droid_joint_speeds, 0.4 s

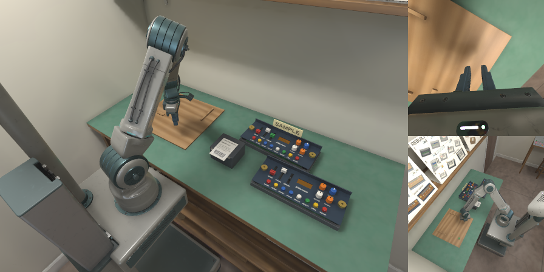R joints 11 35 42 120 -38 39 -65, 452 172 101, -1 0 -100, -85 -53 0, 20. Torso joints 597. Base. Camera -138 -483 820, 56 46 -69, 59 -81 -6

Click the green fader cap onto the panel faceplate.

[-0.63, 0.25, 0.01, -0.44, -0.03, 0.26, 0.21, 0.81, 0.000, 0.000, 0.000, 0.000]
